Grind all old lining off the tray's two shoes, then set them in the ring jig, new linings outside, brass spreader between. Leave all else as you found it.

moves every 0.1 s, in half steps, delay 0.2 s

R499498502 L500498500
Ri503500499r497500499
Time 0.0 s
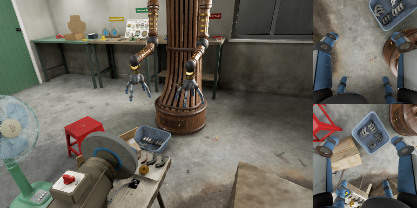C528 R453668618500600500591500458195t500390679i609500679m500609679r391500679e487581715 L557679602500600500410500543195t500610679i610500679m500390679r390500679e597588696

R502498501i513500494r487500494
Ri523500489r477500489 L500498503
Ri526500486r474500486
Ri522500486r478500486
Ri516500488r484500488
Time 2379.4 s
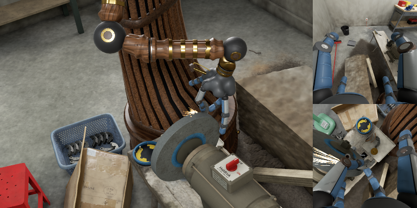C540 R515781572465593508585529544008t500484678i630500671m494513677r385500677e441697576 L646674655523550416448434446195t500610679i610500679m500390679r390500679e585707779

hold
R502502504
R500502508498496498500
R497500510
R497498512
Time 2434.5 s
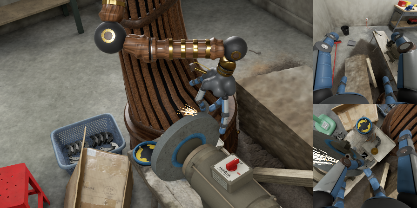C540 R516781572464593507586530542009t500484678i630500671m494513677r385500677e441698577 L646674655523550416448434446195t500610679i610500679m500390679r390500679e585707779

Rt500516491m506479487
hold
hold
hold
Rt500518489m507481488
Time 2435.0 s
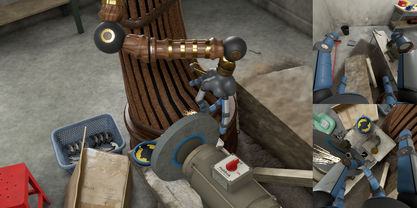C540 R516781571465594507586529543009t500483679i629500671m493512676r385500677e440698577 L646674655523550416448434446195t500610679i610500679m500390679r390500679e585707779

hold
hold
hold
hold
hold
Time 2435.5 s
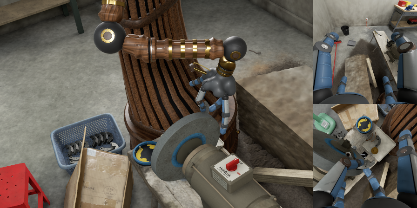C540 R516781571465594507586529543009t500483679i629500671m494512676r385500677e440698577 L646674655523550416448434446195t500610679i610500679m500390679r390500679e585707779

R504502500
hold
Rm506482489
R502500500
R500500502
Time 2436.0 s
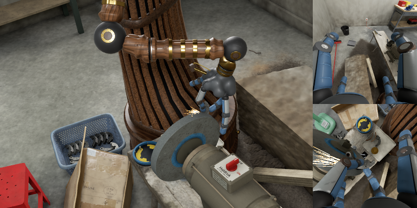C540 R516781571465594507586529543009t500483679i629500671m494512676r385500677e440698577 L646674655523550416448434446195t500610679i610500679m500390679r390500679e585707779

R498500506
R498500508
R498500506
hold
hold
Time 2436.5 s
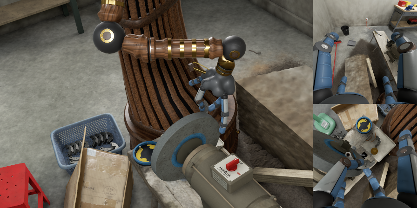C540 R515781573465594507586529543009t500483679i629500671m494512676r385500677e439698577 L646674655523550416448434446195t500610679i610500679m500390679r390500679e585707779

hold
R506502498
hold
R504500498
R504500498
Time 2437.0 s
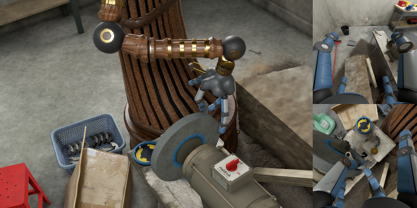C540 R515781572465594507585529543009t500483679i629500671m494512676r385500677e440698577 L646674655523550416448434446195t500610679i610500679m500390679r390500679e585707779

R504502498
R504502498t500519488m506483490
R506502496
hold
hold
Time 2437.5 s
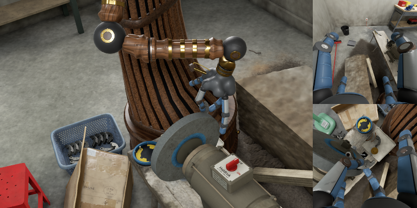C540 R516781571465594507585529543009t500483679i629500671m494512676r385500677e440698577 L646674655523550416448434446195t500610679i610500679m500390679r390500679e585707779

R502500500498500500500
hold
hold
hold
hold
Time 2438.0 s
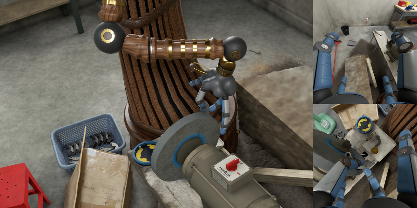C540 R516781571465594506586529543009t500483679i629500671m494512676r385500677e440698577 L646674655523550416448434446195t500610679i610500679m500390679r390500679e585707779

hold
hold
hold
hold
hold
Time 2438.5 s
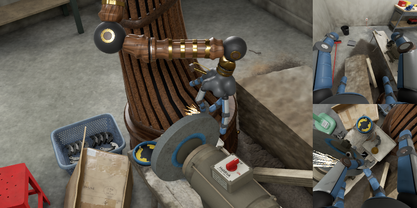C540 R516781571465594506586529543009t500483679i629500671m494512676r385500677e440698577 L646674655523550416448434446195t500610679i610500679m500390679r390500679e585707779

hold
R500500504
R498500508
R498500508
Rt500519488m506484491
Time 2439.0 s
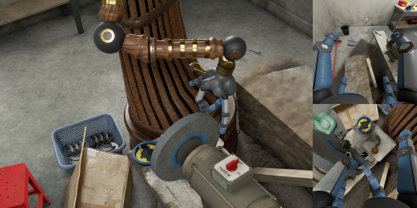C540 R515781572465594506586529543009t500483679i629500671m494512676r385500677e440698577 L646674655523550416448434446195t500610679i610500679m500390679r390500679e585707779

R500502502
hold
R504500498
R506500496
hold
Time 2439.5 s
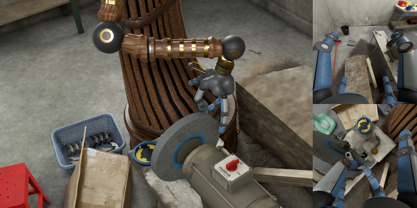C540 R515781573465594506586529543009t500483679i629500671m494512676r385500677e439698578 L646674655523550416448434446195t500610679i610500679m500390679r390500679e585707779

R504502498
hold
R504502498
R506502498
R506500498
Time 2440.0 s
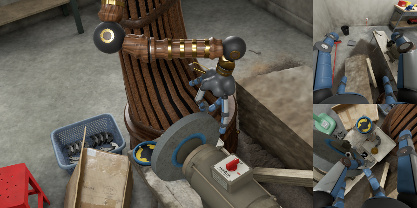C540 R516781572465594506586529543009t500483679i629500671m494512676r385500677e440698577 L646674655523550416448434446195t500610679i610500679m500390679r390500679e585707779

R504500498
hold
hold
hold
hold
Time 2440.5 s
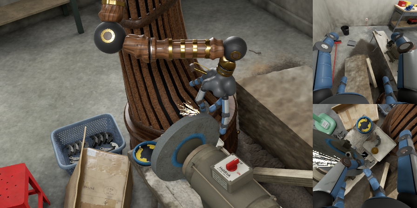C540 R516781571465594506586529543009t500483679i629500671m494512676r385500677e440698577 L646674655523550416448434446195t500610679i610500679m500390679r390500679e585707779

hold
hold
R500500504e486492497
R498500508t500520487e484492499
R498500508e484496501
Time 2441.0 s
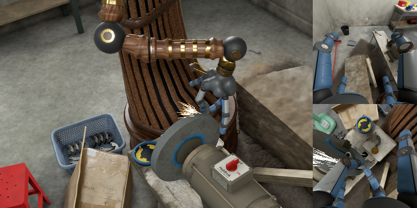C540 R516781572465594506586529543009t500483679i629500671m494512677r385500677e440698577 L646674655523550416448434446195t500610679i610500679m500390679r390500679e585707779

Re484498501
R500502502
hold
R504502498
hold
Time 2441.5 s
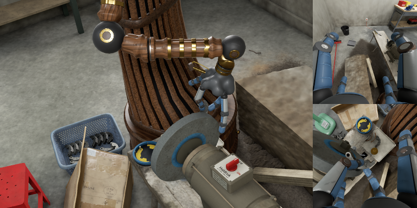C540 R515781573465594506586529543009t500484679i629500671m494512677r385500677e439697577 L646674655523550416448434446195t500610679i610500679m500390679r390500679e585707779

R506500498
R504500498
R504500498
R504502498
R504502498
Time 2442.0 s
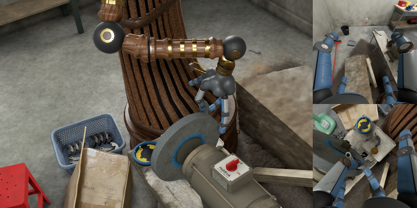C540 R516781572465594506586529543009t500484679i629500671m494512677r385500677e440697577 L646674655523550416448434446195t500610679i610500679m500390679r390500679e585707779

R506502498
hold
hold
R502500498
hold
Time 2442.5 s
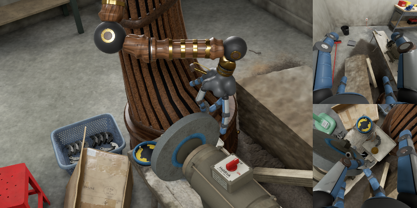C540 R516781572465594506586529543009t500484679i629500671m494512677r385500677e440698577 L646674655523550416448434446195t500610679i610500679m500390679r390500679e585707779

hold
hold
R504502500500500500500
hold
hold
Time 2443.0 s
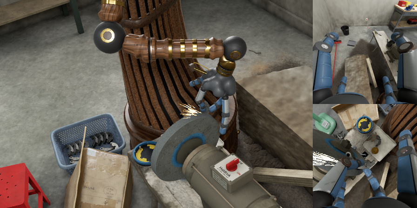C540 R516781571465594506586529543009t500484679i629500671m493513677r385500677e440697577 L646674655523550416448434446195t500610679i610500679m500390679r390500679e585707779

R500502506496500498500m507485491
R495500512494500496500
R493500514
R495498514
R505492514
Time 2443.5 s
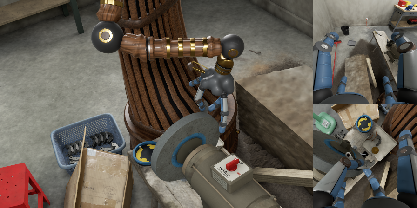C540 R515781573467594504586528542009t500484678i629500671m494513677r385500677e437698578 L646674655523550416448434446195t500610679i610500679m500390679r390500679e585707779

R513484515
R513488511
hold
hold
hold
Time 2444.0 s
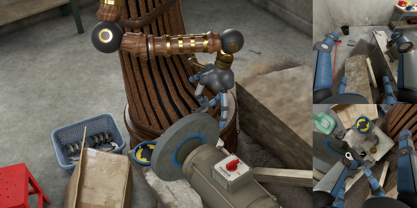C540 R516779576467594504586528542009t500484678i629500671m494513677r385500677e438698578 L646674655523550416448434446195t500610679i610500679m500390679r390500679e585707779

hold
hold
hold
R505468516
R506436530500496498500
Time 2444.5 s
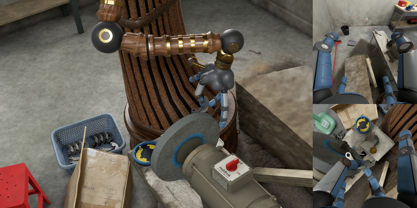C540 R516779576467594504586528542009t500484678i629500671m494513677r385500677e438698578 L646674655523550416448434446195t500610679i610500679m500390679r390500679e585707779

R498434536501478488500
R484450539505458476500e419448479
R474466536502444470500e396426476
R470476534500438468500e387420487
R470480534498436468500e379438523
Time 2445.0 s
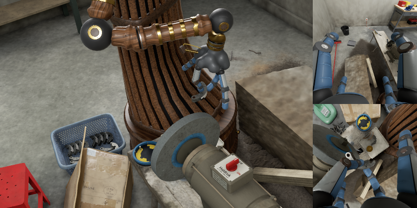C540 R514765585483598497575515564009t500484678i629500671m494513677r385500677e425689575 L646674655523550416448434446195t500610679i610500679m500390679r390500679e585707779

R472480532496440470500e379458556
R483488521497462482500e417474547
R497496508
hold
hold
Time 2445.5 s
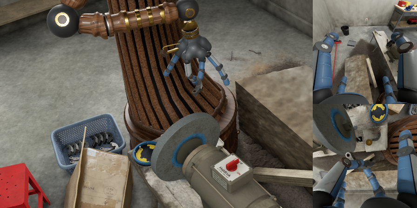C540 R508760591506600492544505590009t500484678i629500671m494513677r385500677e405681582 L645674656523550416448434446195t500610679i610500679m500390679r390500679e585707779

hold
hold
hold
hold
hold
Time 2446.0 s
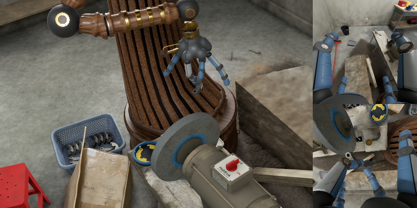C540 R509761591505600492545504589009t500484678i629500671m494513677r385500677e405681582 L646674655523550416448434446195t500610679i610500679m500390679r390500679e585707779

hold
hold
hold
hold
hold
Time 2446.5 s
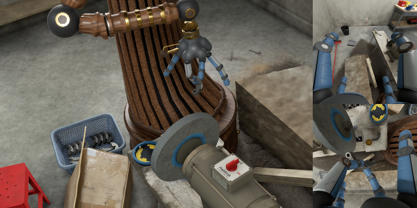C540 R509761591505600492545504589009t500484678i629500671m494513677r385500677e405681582 L646674655523550416448434446195t500610679i610500679m500390679r390500679e585707779

hold
hold
R502502500498500500500
hold
hold
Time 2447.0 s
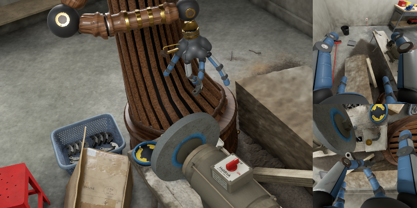C540 R509761591505600492545505589009t500484678i629500671m494513677r385500677e405681582 L646674655523550416448434446195t500610679i610500679m500390679r390500679e585707779

hold
hold
hold
hold
Rm505484491
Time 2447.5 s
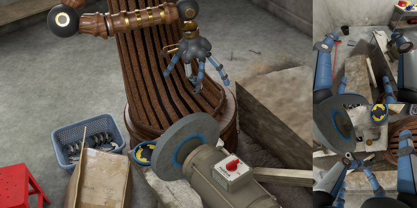C540 R509761591505600492545505589009t500484678i629500671m494513677r385500677e405681582 L646674655523550416448434446195t500610679i610500679m500390679r390500679e585707779

hold
hold
hold
hold
hold
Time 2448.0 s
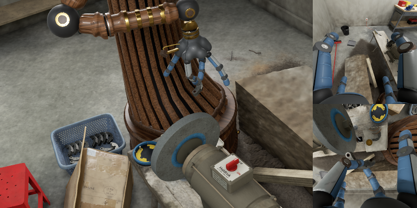C540 R509761591505600492545505589009t500484678i629500671m494513677r385500677e405681582 L646674655523550416448434446195t500610679i610500679m500390679r390500679e585707779

hold
hold
R506498496502504502500
R522494465507528510500
R540488429511554519500
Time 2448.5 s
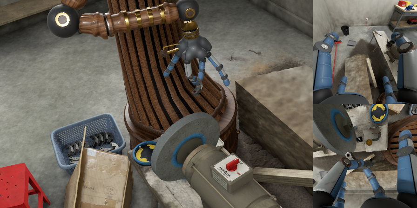C540 R509760591505600492546505589009t500484678i629500671m494513677r385500677e405681582 L646674655523550416448434446195t500610679i610500679m500390679r390500679e585707779

R546484409514566525500
R542486401512564525500e591544486
R526494396511542517500e557492450
R511502389511520509500e524464440
R499506382508508503500e507462453
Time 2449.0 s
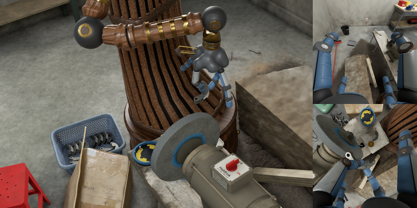C540 R517757564484598509583508556009t500484678i629500671m494513677r385500677e427692578 L646674655523550416448434446195t500610679i610500679m500390679r390500679e585707779

R493508384508502500500e504468464
R493510384510500497500
R493510384510500497500
R494514396508498498500
R495520412504498498500e521488483
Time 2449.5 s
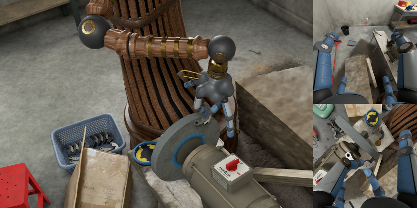C540 R515759536485597519584502554009t500484678i629500671m494513677r385500677e433684565 L646674655523550416448434446195t500610679i610500679m500390679r390500679e585707779

R497532450502500498500e516508501
R503538484
R516528495
R525510490
R527502482
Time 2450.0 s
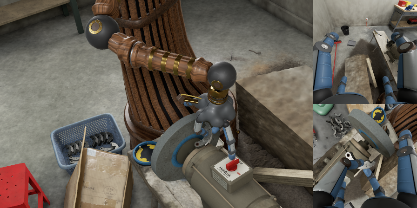C540 R516767524486596523584499555009t500484678i629500671m494513677r385500677e439684562 L646674655523550416448434446195t500610679i610500679m500390679r390500679e585707779

R525500476
R518500471
R512502467
R504500470
R501492476
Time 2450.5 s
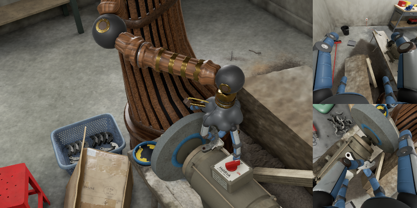C540 R520767517486596523583499555009t500484678i629500671m494513677r392501680e446681558 L646674655523550416448434446195t500610679i610500679m500390679r390500679e585707779

R495474484
R492460493
R469472488
R449492479
R463502482
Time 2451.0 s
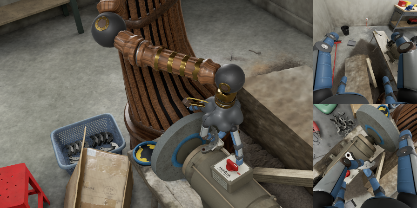C540 R516760513486597522584500555009t500484678i629500671m494513677r385500677e443678556 L646674655523550416448434446195t500610679i610500679m500390679r390500679e584707779

R490504493
hold
hold
R502500502
hold
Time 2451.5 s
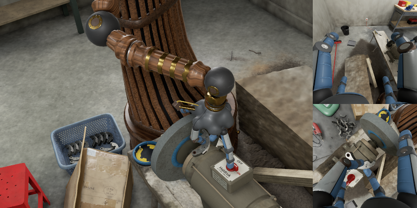C540 R511761511486596522584500555009t500484678i629500671m494513677r385500677e440677557 L646674655523550416448434446195t500610679i610500679m500390679r390500679e585707779

hold
hold
hold
hold
hold
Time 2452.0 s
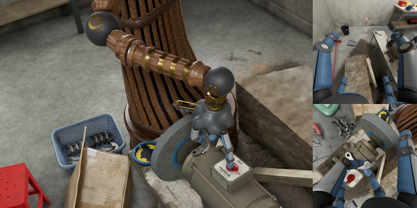C540 R511761511486596522584500555009t500484678i629500671m494513677r385500677e440677557 L646674655523550416448434446195t500610679i610500679m500390679r390500679e585707779

hold
hold
hold
R502518502
R504532502
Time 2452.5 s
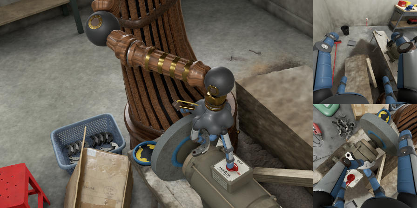C540 R511761511486596522584500555009t500484678i629500671m494513677r385500677e440677557 L646674655523550416448434446195t500610679i610500679m500390679r390500679e585707779

R510530501
R516518499
R524510501
R528504504
R529500512
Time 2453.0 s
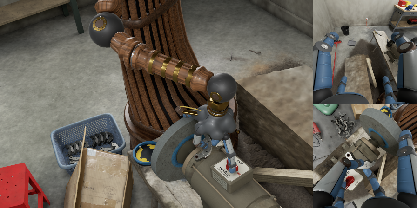C540 R514767511486596522584500555009t500484678i629500671m494513677r386498677e444679557 L646674655523550416448434446195t500610679i610500679m500390679r390500679e585707779

R529500518
R528500524
R524500531
R518498529
R509490521
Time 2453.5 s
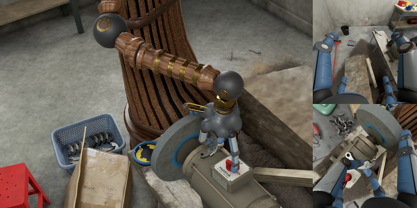C540 R519767515486596522585500553009t500484678i629500671m494513677r384493676e446680557 L645674655523550416448434446195t500610679i610500679m500390679r390500679e585707779

R505470510e488498503
R502454496
R502466494
hold
hold
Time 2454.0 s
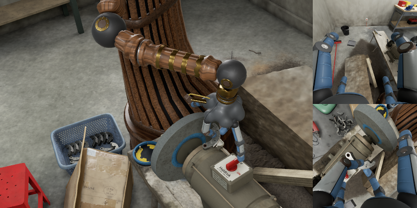C540 R520759517486597522584500555009t500484678i629500671m494513677r384500677e445679557 L646674655523550416448434446195t500610679i610500679m500390679r390500679e584707779

hold
hold
hold
R499498556494500502500
R497496610490500503500
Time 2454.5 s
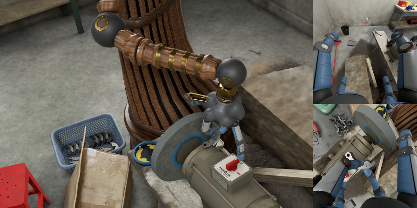C540 R520759518486597522584500555009t500484678i629500671m494513677r384500677e445679557 L646674655523550416448434446195t500610679i610500679m500390679r390500679e584707779

R496494636488500501500
R498492634490500503500
R498496632490500503500
R500498630490500503500t501520487m505485492e462520538
R502506628490502505500e473504518
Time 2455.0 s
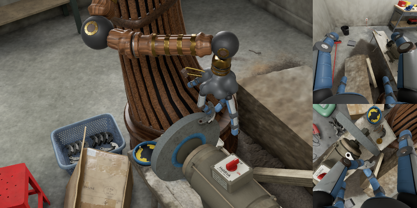C540 R519757549485598511584507554009t500484678i629500671m494513677r385500677e432689571 L646674655523550416448434446195t500610679i610500679m500390679r390500679e584707779

R508520624490502507500e491510517
R518550601491502511500
R527576578491502515500
R532588564491502517500
R531586554489502517500e554546535
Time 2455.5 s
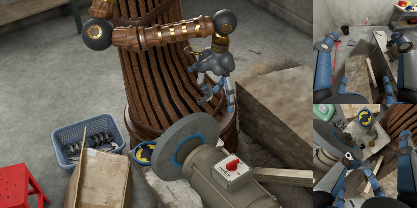C540 R521767578478598501584518552009t500484678i629500671m494513677r385500677e435695576 L646674655523550416448434446195t500610679i610500679m500390679r390500679e585707779

R520554535e530532530
R509518515
hold
hold
hold
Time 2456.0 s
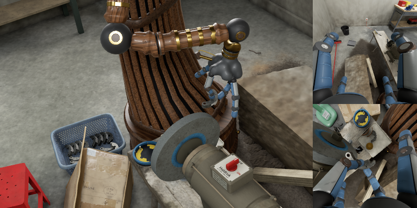C540 R525779586471596496582527550009t500484678i629500671m494513677r385500677e444702581 L646674655523550416448434446195t500610679i610500679m500390679r390500679e585707779

hold
hold
R504502498
hold
hold
